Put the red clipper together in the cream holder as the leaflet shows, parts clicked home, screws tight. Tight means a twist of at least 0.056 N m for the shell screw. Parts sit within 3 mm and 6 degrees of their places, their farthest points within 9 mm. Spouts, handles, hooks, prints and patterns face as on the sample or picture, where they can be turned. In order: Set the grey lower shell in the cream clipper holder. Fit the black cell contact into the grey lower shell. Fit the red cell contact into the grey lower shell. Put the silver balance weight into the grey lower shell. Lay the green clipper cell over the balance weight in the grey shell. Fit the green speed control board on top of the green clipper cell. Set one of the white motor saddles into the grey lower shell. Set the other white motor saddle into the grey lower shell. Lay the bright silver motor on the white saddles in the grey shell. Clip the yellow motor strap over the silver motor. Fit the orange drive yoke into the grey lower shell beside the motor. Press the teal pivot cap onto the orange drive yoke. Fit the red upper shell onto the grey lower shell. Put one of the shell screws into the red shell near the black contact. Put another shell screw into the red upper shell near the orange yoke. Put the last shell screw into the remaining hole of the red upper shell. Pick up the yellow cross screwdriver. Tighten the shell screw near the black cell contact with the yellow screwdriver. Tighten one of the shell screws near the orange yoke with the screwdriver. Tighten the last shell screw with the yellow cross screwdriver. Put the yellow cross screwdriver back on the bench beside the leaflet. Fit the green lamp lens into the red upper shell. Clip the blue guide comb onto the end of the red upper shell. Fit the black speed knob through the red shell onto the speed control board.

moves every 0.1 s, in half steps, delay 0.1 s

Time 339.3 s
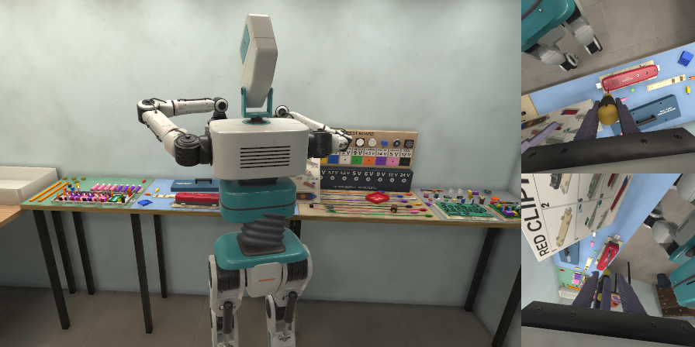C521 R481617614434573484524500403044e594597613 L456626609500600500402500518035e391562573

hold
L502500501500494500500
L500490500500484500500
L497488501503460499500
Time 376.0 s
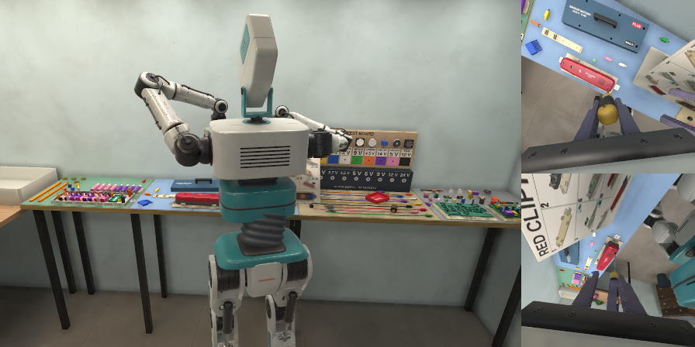C521 R481617614434573484524500403044e594597613 L457626600499600500584500554035e397536561

L496510499500580500500e483526508
L496510499500580500500e484526506
L494510501500580500500e484526506
L493510503500580500500e486524507
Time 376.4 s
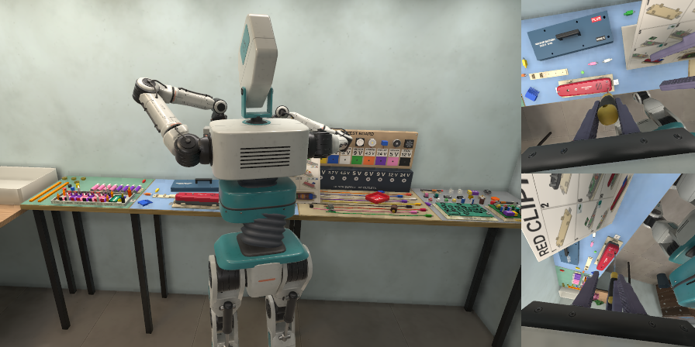C521 R481617614434573484524500403044e594597613 L456626600499600500600501490035e394540562

L493510503500580500500e487524508
L495510504500578500500e488522507
L495510504500578500500e490522508
L495510504500580500500e490524508
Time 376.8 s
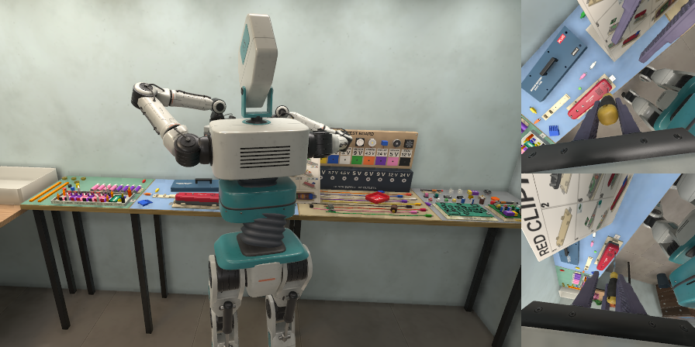C521 R481617614434573484524500403044e594597613 L455626600500600500577500437035e391545563

L497510505500580500500e493522507
L498510503500580500500e493522507
L498510503500580500500e493522507
L498510503500580500500e493520507
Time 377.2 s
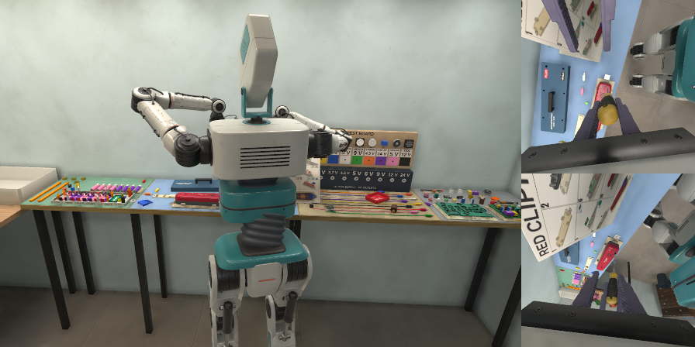C521 R481617614434573484524500403044e594597613 L454626601500600499535500406035e389549565

L499510504501580498500e496518507
L499510504500580500500
L499510504500580500500
L499510504501580498500
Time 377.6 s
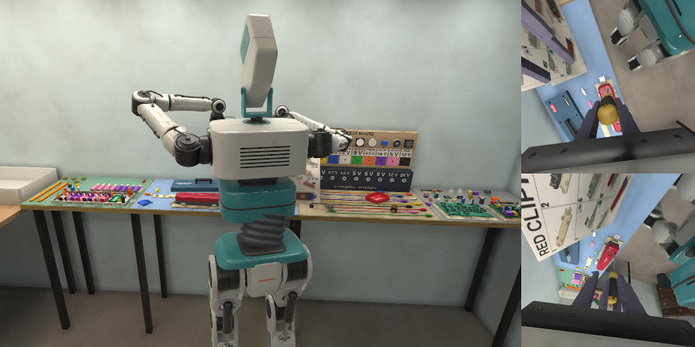C521 R481617614434573484524500403044e594597613 L454626601500600499477499403035e389553566

L502510504501578498500e498516506
L502510504500578500500
L502510504500580500500
L502510504501580498500
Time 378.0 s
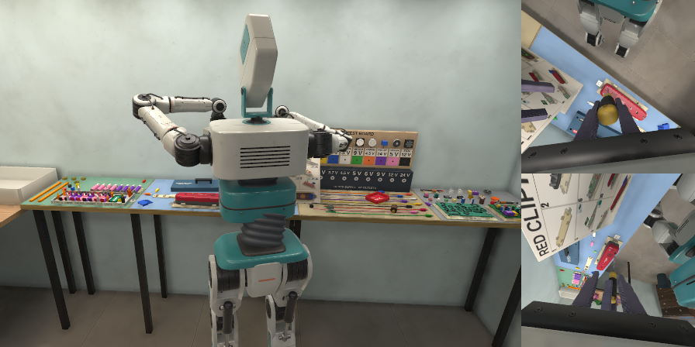C521 R481617614434573484524500403044e594597613 L455626602499600499422499438035e389556568

L503510502501580498500e498516506
L503510502501580498500e499512504
L504510501501580498500e499514504
L503510499501574498500
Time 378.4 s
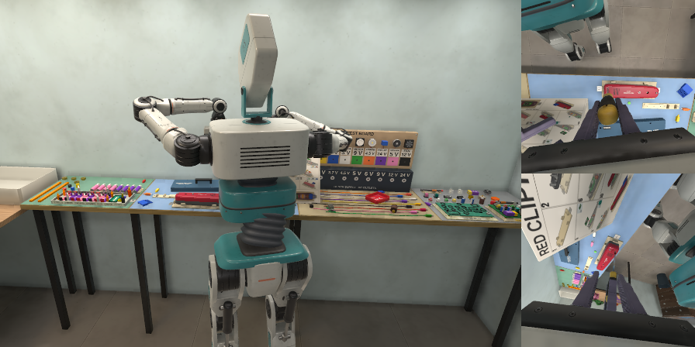C521 R481617614434573484524500403044e594597613 L456626602500600499400499493035e389559569

L502510501501546498500
L502510501500518500500
hold
hold
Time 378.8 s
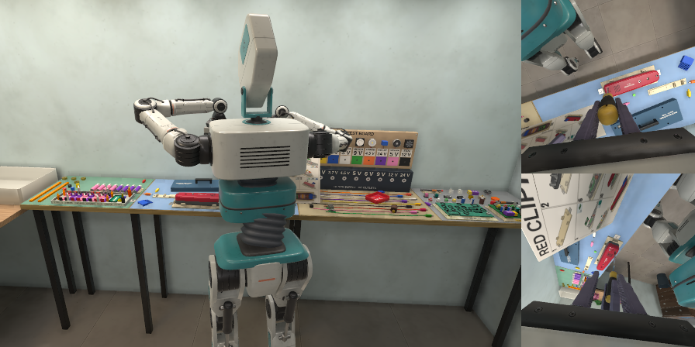C521 R481617614434573484524500403044e594597613 L456626602499600499402500520035e389561570

L497500501501494498500
L497490501501484498500
L497488501501458498500
L497494501500432500500e502482494
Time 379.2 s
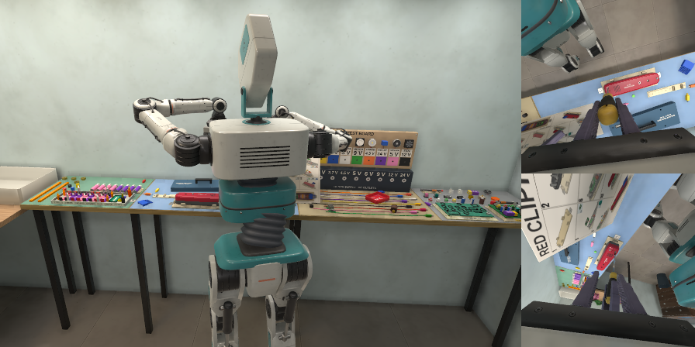C521 R481617614434573484524500403044e594597613 L456625603500600500401500511035e388560570

L496498499500422500500
L496498499502420501500
L497500498499418502500e502484494
L497500498500418500500
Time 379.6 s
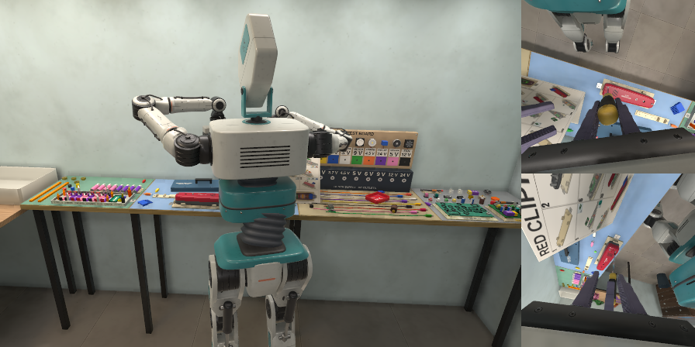C521 R481617614434573484524500403044e594597613 L455624602500600500412500453035e388557568

L498498499500418500500
L498498496500418500500e503482492
L498500496500418500500
L498500496500418500500
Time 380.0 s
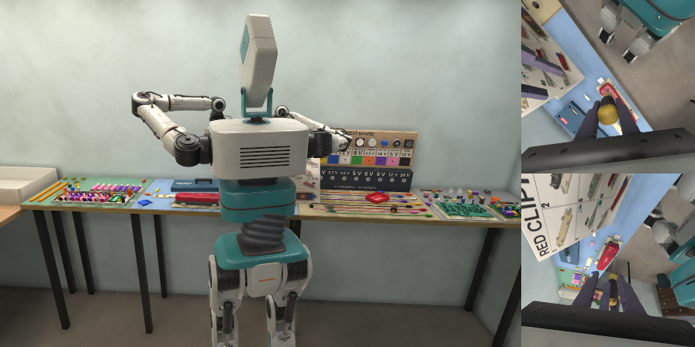C521 R481617614434573484524500403044e594597613 L454624602500600500457500410035e388554566

L498498496500418500500e504480491
L501498496500420500500
L502498494500420500500
L501500496500418500500e507480493
